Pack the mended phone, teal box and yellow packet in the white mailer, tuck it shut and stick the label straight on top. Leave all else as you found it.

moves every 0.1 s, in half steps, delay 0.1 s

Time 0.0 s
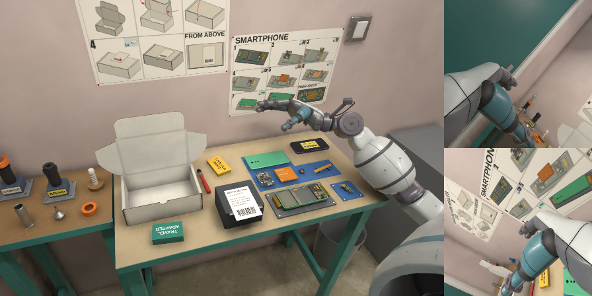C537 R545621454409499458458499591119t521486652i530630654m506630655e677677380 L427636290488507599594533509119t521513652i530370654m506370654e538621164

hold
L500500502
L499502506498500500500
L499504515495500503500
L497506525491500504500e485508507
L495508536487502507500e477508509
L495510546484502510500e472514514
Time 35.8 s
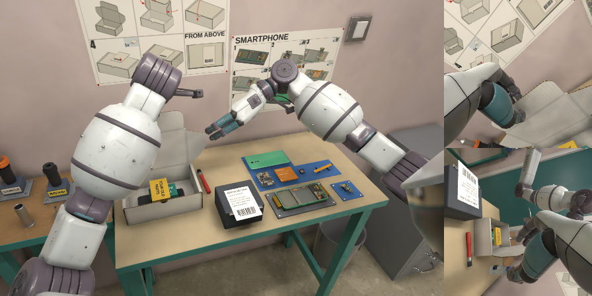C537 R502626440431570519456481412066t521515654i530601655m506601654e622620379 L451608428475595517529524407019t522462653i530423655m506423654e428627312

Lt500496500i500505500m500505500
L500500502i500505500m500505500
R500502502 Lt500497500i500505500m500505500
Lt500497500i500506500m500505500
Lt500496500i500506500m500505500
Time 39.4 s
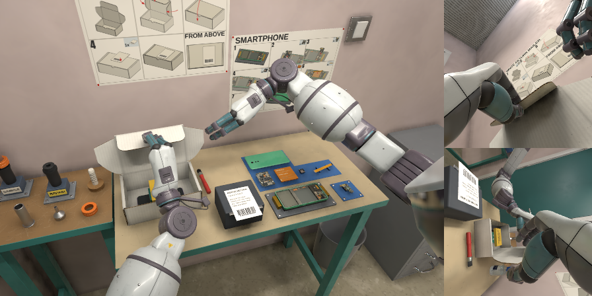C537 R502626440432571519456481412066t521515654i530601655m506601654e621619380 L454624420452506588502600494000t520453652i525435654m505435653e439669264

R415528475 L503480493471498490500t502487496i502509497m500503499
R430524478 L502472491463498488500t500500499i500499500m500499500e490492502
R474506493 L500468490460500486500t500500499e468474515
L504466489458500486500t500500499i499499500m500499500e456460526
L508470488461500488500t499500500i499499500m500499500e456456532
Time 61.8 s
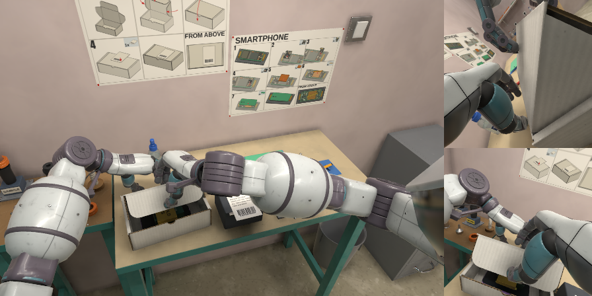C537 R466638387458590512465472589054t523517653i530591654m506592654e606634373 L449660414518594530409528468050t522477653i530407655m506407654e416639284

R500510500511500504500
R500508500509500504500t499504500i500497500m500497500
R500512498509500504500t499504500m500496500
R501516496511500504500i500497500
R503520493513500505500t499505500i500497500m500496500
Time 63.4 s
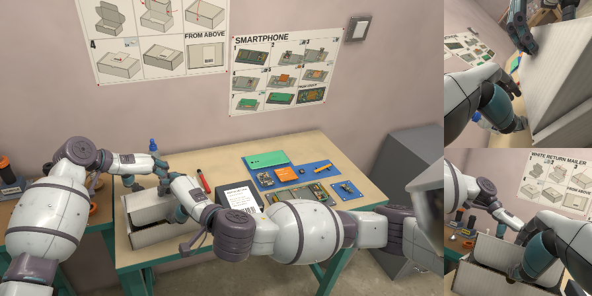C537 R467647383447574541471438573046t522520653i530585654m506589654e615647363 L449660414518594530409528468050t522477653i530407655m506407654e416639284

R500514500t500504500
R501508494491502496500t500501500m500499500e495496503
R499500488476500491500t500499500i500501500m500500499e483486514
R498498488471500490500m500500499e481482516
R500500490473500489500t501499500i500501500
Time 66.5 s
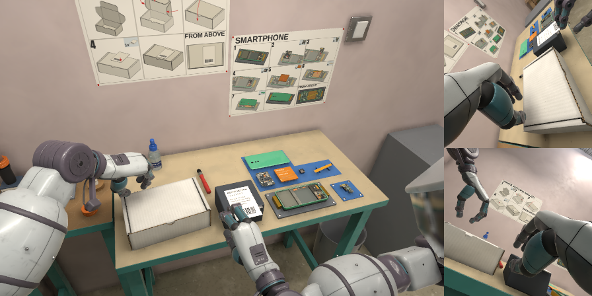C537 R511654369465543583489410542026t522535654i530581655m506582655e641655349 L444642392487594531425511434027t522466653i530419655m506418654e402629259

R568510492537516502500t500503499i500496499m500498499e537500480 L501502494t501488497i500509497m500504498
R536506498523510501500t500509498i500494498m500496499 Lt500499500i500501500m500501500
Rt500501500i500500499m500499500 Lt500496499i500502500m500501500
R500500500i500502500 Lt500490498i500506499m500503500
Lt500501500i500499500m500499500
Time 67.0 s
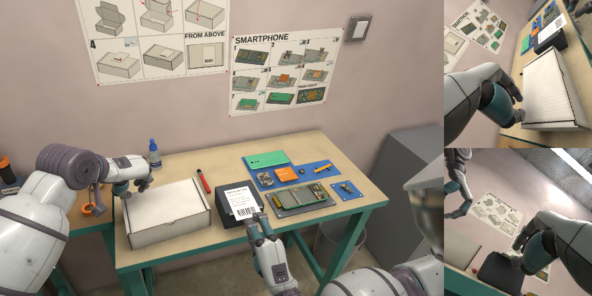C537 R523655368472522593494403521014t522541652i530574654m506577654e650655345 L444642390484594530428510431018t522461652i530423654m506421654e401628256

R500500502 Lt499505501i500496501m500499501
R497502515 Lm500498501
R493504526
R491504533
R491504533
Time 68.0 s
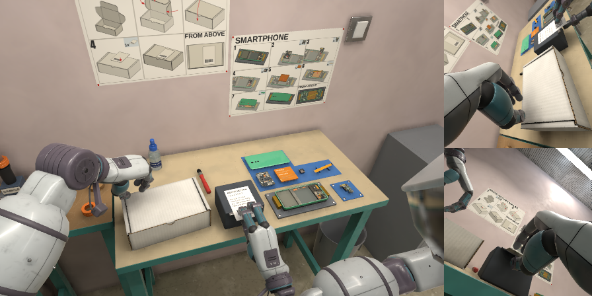C537 R520656378472522593494402521019t522538653i530578654m506578655e648653348 L444642390484594530428510431022t521463653i530421655m506420654e401629256

Rt500502500m500498500
Rt500506500i500496501m500494500
hold
Rt500505500i500495500m500494500
Rt500505500i500494500m500494500
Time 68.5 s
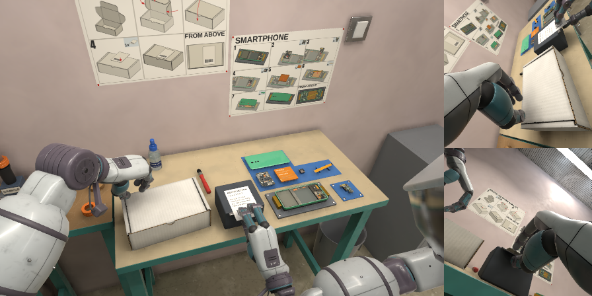C537 R520656378472522593494403521010t522543653i530575655m506573655e648653348 L444642390484594530428510431022t521463653i530421655m506420654e401628256

Rt500505500i500493500m500494500
Rt500505500i500494500m500494500
Rt500505500i500494499m500499499
Rt500501499i500497499m500498499
Rt500503498i500497498m501497498
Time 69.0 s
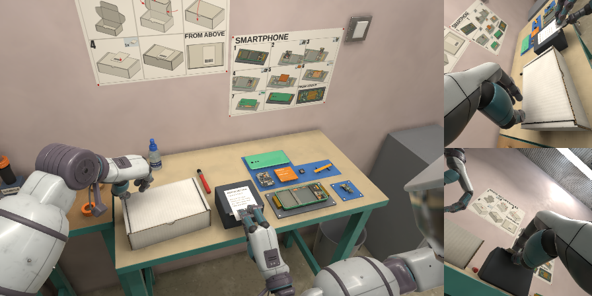C537 R521656378472522593494402521000t522548654i530568655m505568655e648653348 L444642390484594531428510431022t521463653i530421655m506420654e401628256

hold
hold
Rm500498499
R500498498
R501486496
R501470496
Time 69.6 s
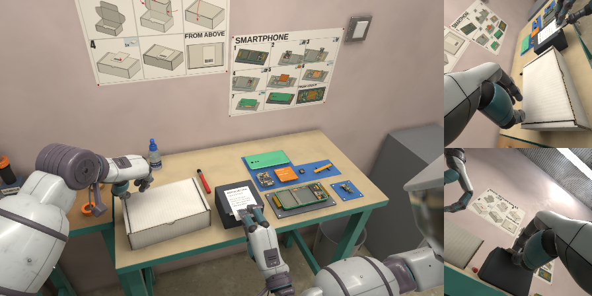C537 R520656378472522593493403521000t522548653i530567654m506567655e648653348 L444642390484594530428510431022t521463653i530421655m506420654e401628256

R501454494i500498500e500490510
R503446493e499486515
R499440494e497486515
R491438498e489490515
R465450501e467498517
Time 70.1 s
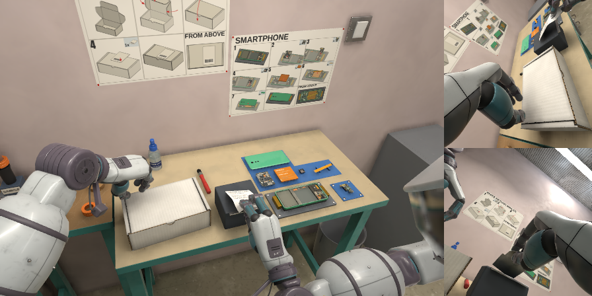C537 R521644377472523593493403522000t522549652i530566654m506566654e649650350 L444642390484594531428510431022t521463653i530421655m506420654e401629256

R440472505500496500500e445508518
R416490508500494502500e424514518
R404504510502494502500e414518516
R398504511502494500500e409516515
R398506509500494500500e410512511
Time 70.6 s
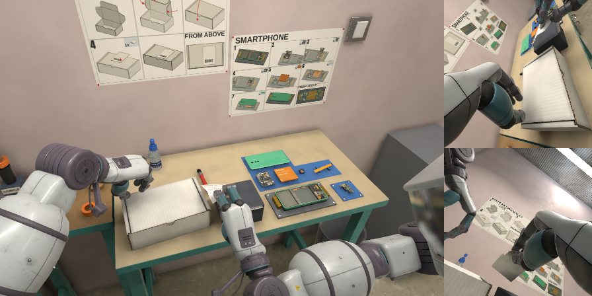C537 R501638379469521593493402520000t522549652i530566654m506566654e633652355 L444642390484594530428510431022t521463653i530421655m506420654e401628256

R400506509500494500500e412508509
R402508509500494500500e415506506
R409512507500494500500e423506502
R424514506e434504500
R444516504e450504496
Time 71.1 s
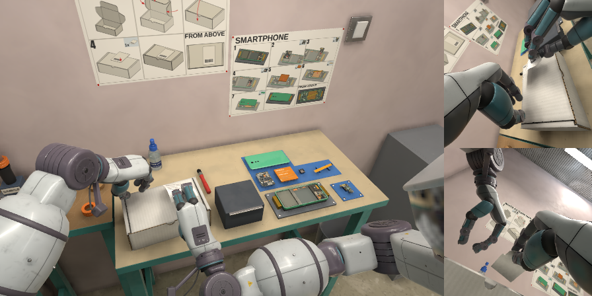C537 R475640381465521591493402519000t522549652i530566654m506566654e609655357 L444642390484594530428510431022t521463653i530421655m506420654e401628256

R462512502500498500500
R480506500
Rt501502500
hold
hold
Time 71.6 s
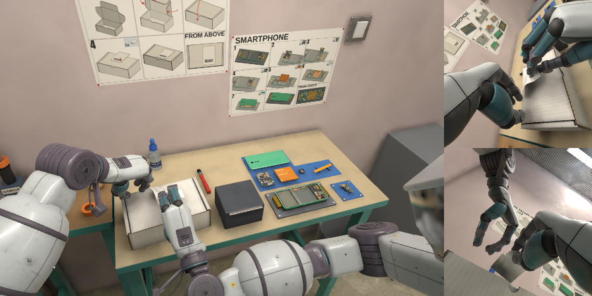C537 R467642381465521591493402519000t522549652i530566654m506566654e600656356 L444642390484594530428510431022t521463653i530421655m506420654e401628256

R497508507498500498500 L515504511498500498500
R495516513496500499500 L532510524495500497500
R498520511489500496500 L539512531493500497500
R502520502485500495500 L539512531493500497500
R502516491480498492500e505504495 L539510529495500495500
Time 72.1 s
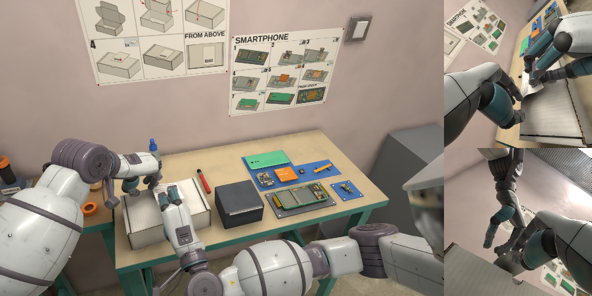C537 R467645383465525590491403523000t522549653i530566654m506566654e601656355 L449644394486595528428509431022t521463653i530421655m506420654e403631262

R503516487476498491500e503504495 L537510529495500495500
R503512487476500491500e503506495 L537508529495500497500
R504510489478500490500 L536512527495500497500
R503504495 L522506518
R502500498
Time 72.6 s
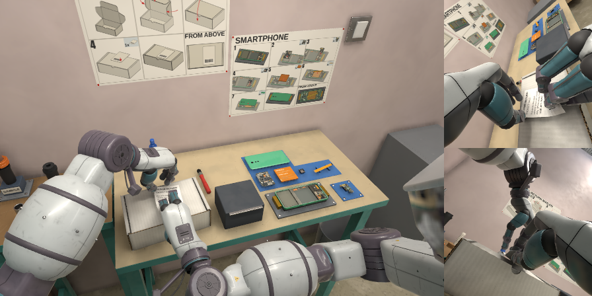C537 R468650380467545583484411542000t522550653i530566654m506566654e601658353 L459647402489597522429508430022t521463653i530421655m506420654e409635274

L500498498500500500500
L500500498
hold
R506500501500496500500 L502502502
R510500500500490500500 L504502501
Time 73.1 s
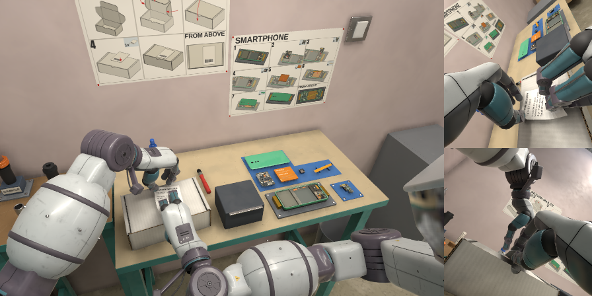C537 R468650380467547582483411543000t522550653i530566654m506566654e602658353 L460647402489597522429508430022t521463653i530421655m506420654e410635275

R512500499500488500500 L507502503
R514500499500488500500 L507502503
R512500499500488500500 L505504503
R513500501498490500500 L504504501
R508500500498494500500 L504502501
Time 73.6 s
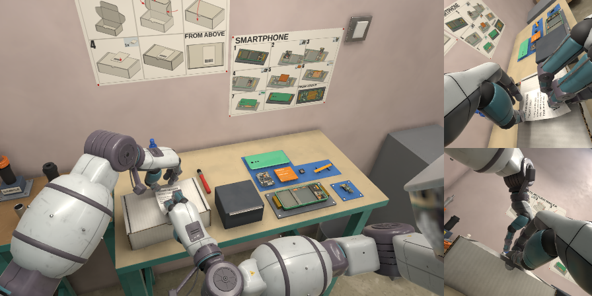C537 R471650380459547578478412541000t522550653i530566654m506566654e610656356 L462648403489597522429508430022t521463653i530421655m506420654e410635276

hold
hold
hold
hold
L500510500
L502518498
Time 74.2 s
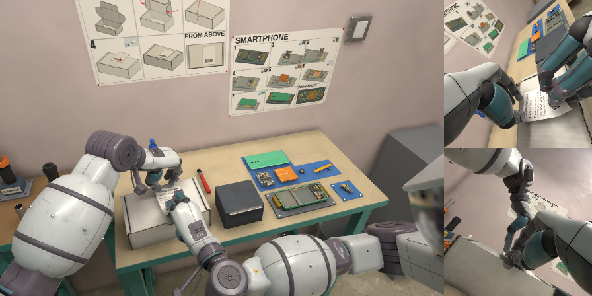C537 R472650380458547577478412542000t522550653i530566654m506566654e612655356 L462648403489597522429508430022t521463653i530421655m506420654e411636276

L503522497
L502520500
L502516500
Lt501501501
Lt502501501
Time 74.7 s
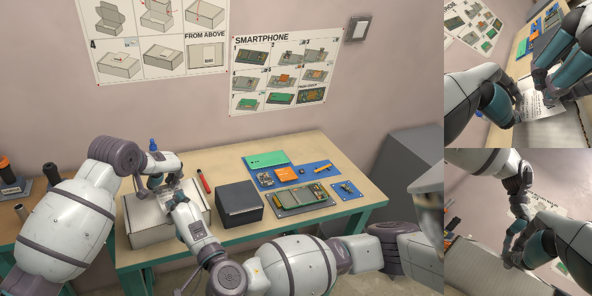C537 R472650380458547577478412541000t522549653i530566654m506566654e612655356 L463651403489597522429508430021t519462652i530421655m506420654e411637275

Lt503501501
L498516502500500498500t504501501
R498502502 L502512498497500497500
R497502505498500498500e500492508 L502510491492500493500t505502501
R497502507493500495500 L505510485490500490500
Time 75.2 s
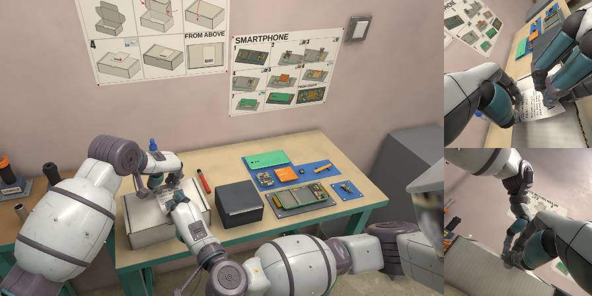C537 R472650380458547577478412542000t522549653i530566654m506566654e612655356 L463651402490597520429507430020t518462653i530421655m506420654e411637276

R497500505491500496500 L508510478485500489500t507503501
R498500502491500496500m500498499 L509512476483500489500t507504502
R499500504493498495500 L508512478485500489500
R499500504495498495500 L506512482488500490500t507505502
R499500504495500497500 L505512487t505504501
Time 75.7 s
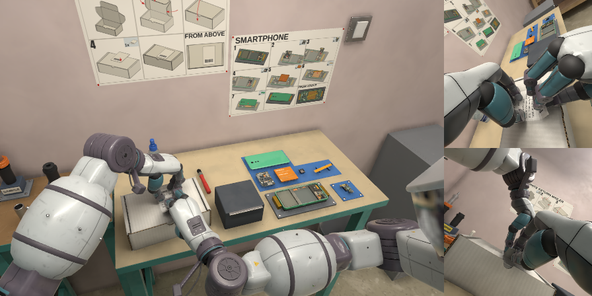C537 R471650381459554574474416547000t522549653i530566655m506566654e612654357 L465651396498600509429505430021t521462654i530421655m506421654e411636276

L504512491
L503512495498500498500
hold
Lt504505501
Rt499502499
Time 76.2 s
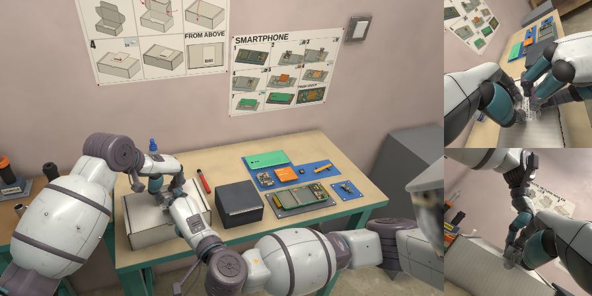C537 R471651381460556573473417549000t523548653i530567655m506566654e612653358 L466651395499600506429503430021t522462653i530421655m506420654e411636276

R498498502t500501500i500499500m500499500 Lt503505500
R498494502t500499500i500501500m500501500
R500494500
R500494498i500502500m500502500
R501492494t500500499m500502500 Lt501504501
R502492491t500499499i500504500m500504500 Lt500497500i500504499m500502500
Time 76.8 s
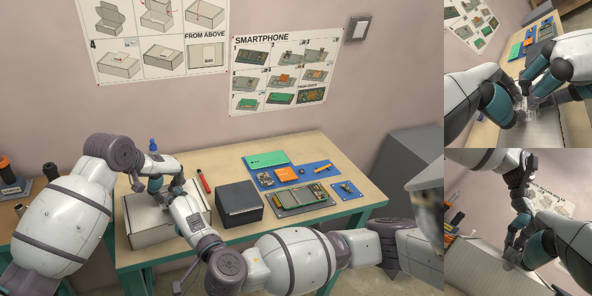C537 R471650381460556573473417549001t523545654i530568655m506567654e611653358 L466651395499600506429503430022t522463653i530421655m506420654e411636276

R502494491t500496499i500507500m500507500 Lt499490498i500507498m500503499
R502494491t499496499i500507500m500507500 Lt499486496i500509497m500505498
R504494489 Lt498500501i500496501m500499501
R503496487t499500499e500498502 Lt497507502m500497501
R504498489 Lt497512503
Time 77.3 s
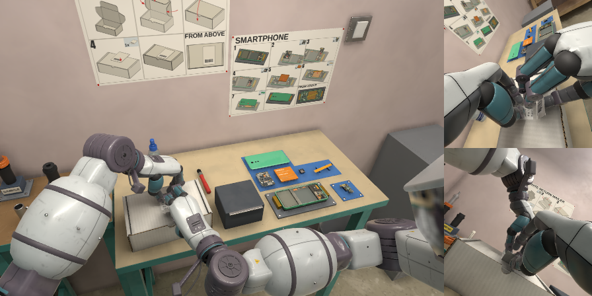C537 R471648379460556573473417549018t522537654i530575655m506574654e611654357 L466652395499600505429503429008t523455650i530429652m506424653e411636276

R504498489t499503498m500501500 Lt497511503i500494501
R504500489t499504498 Lt497510502
R506498489t499505499 Lt497509502
R506498489t499506499 Lt497508502i500501500
R506498489t499506499 Lt496508501
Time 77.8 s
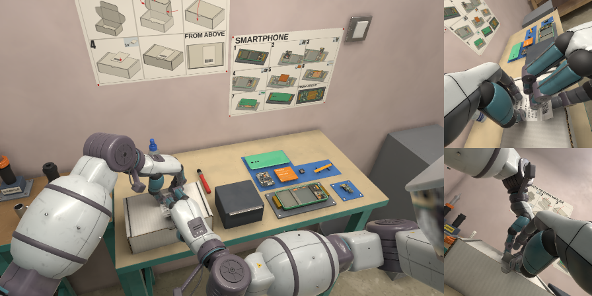C537 R472648377460556573473417549021t522535653i530576655m506576654e612654357 L466651395500600506429504429022t523462653i530419655m506420654e411636276

R505498487t498506499 Li500502500
R505498485t498506499
R505498485
R505498485t499506499e500500500 Lt497503501
R504498489
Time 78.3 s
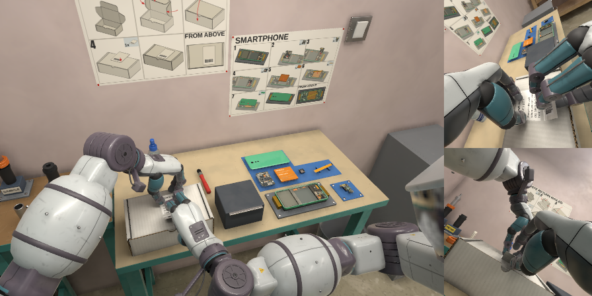C537 R473648374460556573473417549018t521538653i530576655m506576654e612655356 L466651395499600505429503429026t521466654i530421655m506420654e411636276

Rt499505498 Lt497501501
Lt497500500
hold
R502498498 Lt498499499
L498518500t498499499
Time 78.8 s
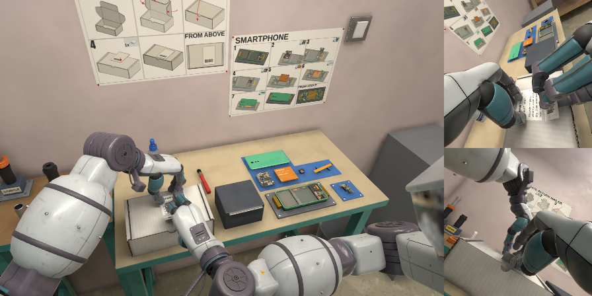C537 R474648373460556573473417549016t521540653i530576655m506576654e612655356 L466651395499600505429503429026t521467654i530421655m506420654e411635276

R502498498t500503499 L498522500t498498499
R503500493 Lt498498500
R505500487 L500522502t498498500
R506500482 Lt498497500
R506498478t500504499
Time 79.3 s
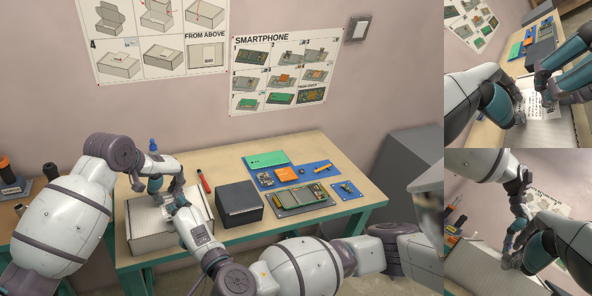C537 R474649372460556573473417549018t521538653i530576655m506576654e612655356 L466651394499600505429503429025t521466653i530421655m506420654e410635276

R504494481t500503499 Lt498496500
R501500496t500499501
Rt500498501
Lt500496500
Lt501496500
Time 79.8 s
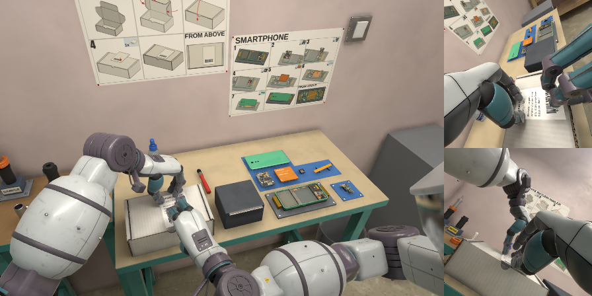C537 R475648368460556573473417549016t521540653i530576655m506576654e612657354 L466651394499600505429503429023t520464654i530421655m506420654e411635276

hold
R499504506 Lt501496499
R497504507 L501522504
Lt501496499
hold
R499502504 Lt501495499
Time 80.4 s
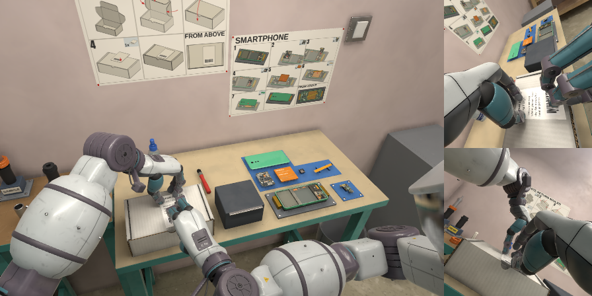C537 R475648369460556573473417549016t521540653i530576655m506576654e612657354 L466651394498600505429502429023t520464653i530421655m506420654e410635276

hold
R511498502498500498500t500496500i499503499m500503500e508494507 L501516504t502495499
R530490498496500499500t500493500i499507499m500507500e524492507 L501510504
R551480501493500497500t500490500i500510500m500510500e547486508 L507506494506502499500
R570474514491500494500t501489500i500511500m500511500e566476513 L513504477511506502500t501495499
R578468532488498492500t501488500i500511500m500511500e582460519 L516504462515510505500
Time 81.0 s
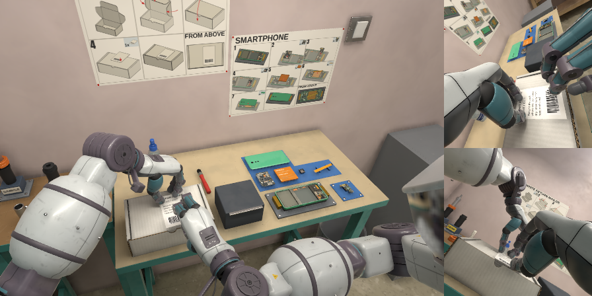C537 R481646369461558571472419551028t521534653i530582654m506582654e618655356 L466651394499600506429503430022t521463653i530421655m506420654e410636275

R581464552486496493500t500488500i500511500m500511500e593444525 L517504455516510507500
R580460567486496491500t500488500i500512500m500512500e598430528 L517504455514510507500t500502501
R579460575484496491500t500488500i500512500m500512500e600420528 L516504458513510505500t500503501
R578460578484496491500t500488500i500511500m500511500e601412523 L516504458513510505500t500504501
R578458578484494491500t500488500i500511500m500511500e599408516 L515504456514510507500t501504501
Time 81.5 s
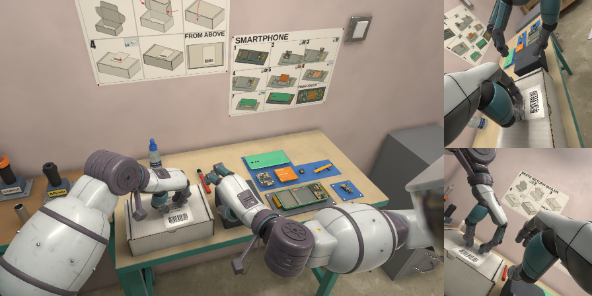C537 R503637383463569562464428560063t521516653i530600654m506600654e642639362 L470651384494598520423508437019t521460653i530421655m506420654e407636263

R570460571486494491500t500488500i500511500m500511500e590414508 L516504458514510507500e483490450
R557468557488496492500t500489500i500511500m500511500e569430500 L516504458514510507500t502504501
R537480537491498496500t500489500i500511500m500511500e542454497 L518504470511506506500
R515492515t500489500i500510500m500511500e518482498 L522504487509504504500
Rt500489499i500506501m500511500e504498499 L514504509507502503500
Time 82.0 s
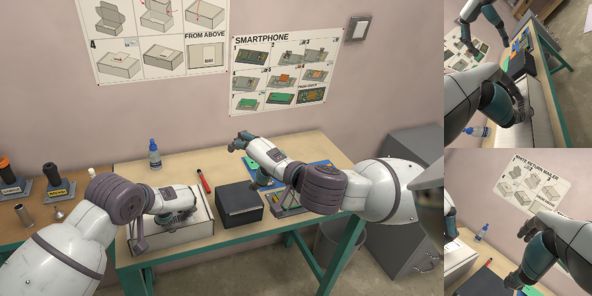C537 R519628399466579552457438566098t521499653i530618654m506617654e663619364 L474651374489594533417510444023t521464654i530421655m506420654e404634251

Rt500491498i500504500m500509500 L504504528
Ri500506499m500506500 L492504540502500500500
L487504546502500500500t501499500
L483506546
L485506546502500500500t501499500
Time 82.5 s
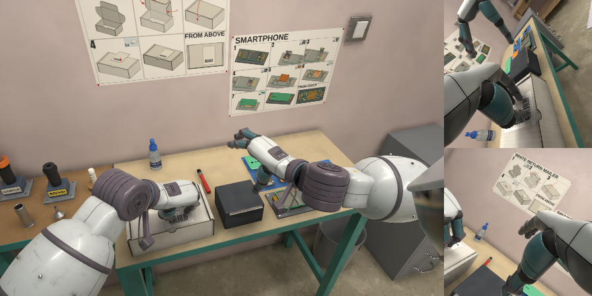C537 R520628399466579552457438566119t521486652i530629654m505630654e663619364 L475651381488592536417510446024t522465654i530421655m506420654e406636256

L483506546502500502500
L484506548502500502500
L484506548t500500499
L484506548504500499500
L486506538t499501500
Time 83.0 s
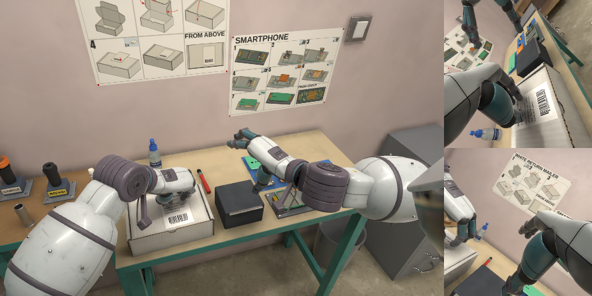C537 R520628399466579552457438566119t521486651i530630653m505630654e663619364 L471651392487592537417510446021t523462653i530421655m506420654e408637265

L492506520
Lt499502501
L498506502t499503501
hold
Lt500504501
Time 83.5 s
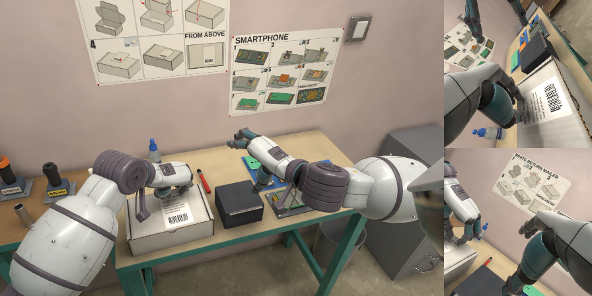C537 R520628399466579552457438566119t521486651i530630653m505630654e663619364 L470651397487591538417511446020t521461652i530421655m506420654e409638267

hold
L497506503500500500500
Lt500504502
Lt500505502
hold
hold
Lt500506501
hold
hold
Lt500507501
hold
Lt501507501
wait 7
Lt502506501
hold
Lt502507501
hold
hold
hold
hold
hold
hold
Lt503506502
hold
hold
hold
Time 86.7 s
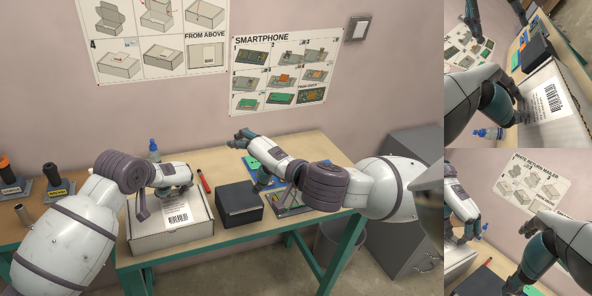C537 R520628399466579551457438566119t521486651i530630653m505630654e663619364 L470650397487591539417511446023t521463653i530421655m506420654e409638267

Lt503506501
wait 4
L498478498t503508501i500498500m500498500
L498448492500498498500t503512501i500494500m500495500
L494424481505490493500t500509500i500491500m500491500
L491422465509480486500t498506499i500489500m500490500
L480432453514468479500t498506499i500489500m500489500
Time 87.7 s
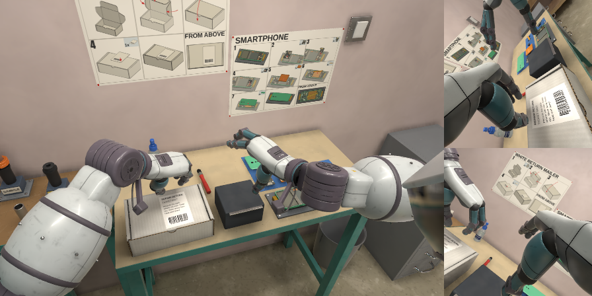C537 R519628400466579551457439566119t521486651i530630653m505630654e663619364 L469641396488591539419513443038t524474654i530416655m506416654e407635267

L469448449518458472500t498508499i500489500m500489500
L464458448522452467500t499510500i500489500m500489500e502530395
L465462450522452467500t499511500i500489500m500489500e516542404
R500500500 L471470459517460474500t500511500i500489500m500489500e523542426
L480478472512470481500t500511500i500489500m500488500e526536449
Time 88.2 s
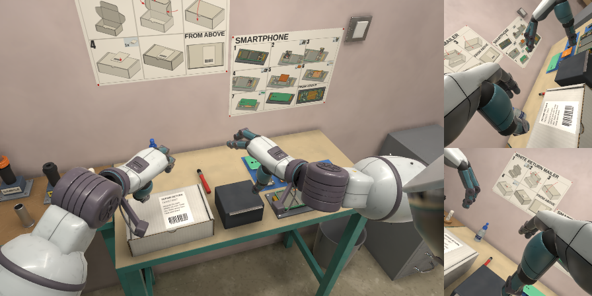C537 R519628399466579551457439566119t521486651i530630653m505630654e664619364 L461625382494586551456544422070t521487653i530397655m506397655e406639245

L489488486508482490500t500512500i500489500m500488500e519524473
Lt500512500i500489500m500488500
L498502500t500512500i500489500m500489500
L500500500500500500500t500511499m500489500
L500500500t500510499i500493500m500489500
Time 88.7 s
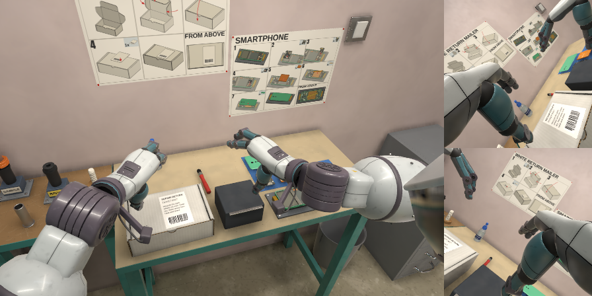C537 R519628399466579551457439566119t521486651i530630653m505630654e663619364 L458623379494584555468550420107t521506654i530379655m506379655e409644238

Li500493499
hold
Li500497499
hold
hold
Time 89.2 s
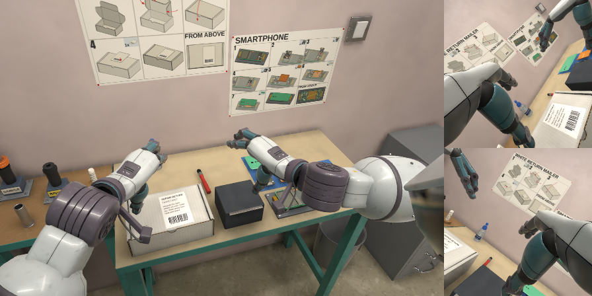C537 R519628399466579551457438566119t521486651i530630653m505630654e663619364 L458623379494584555468550420119t521513652i530372654m506370655e409644238

hold
hold
hold
hold
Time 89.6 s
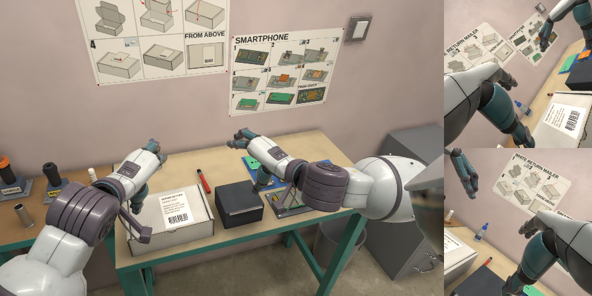C537 R519628399466579551457438566119t521486651i530630653m505630654e663619364 L458623379494584555468550420119t521514652i530372654m506370655e409644238

hold
hold
hold
hold
hold
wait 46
done
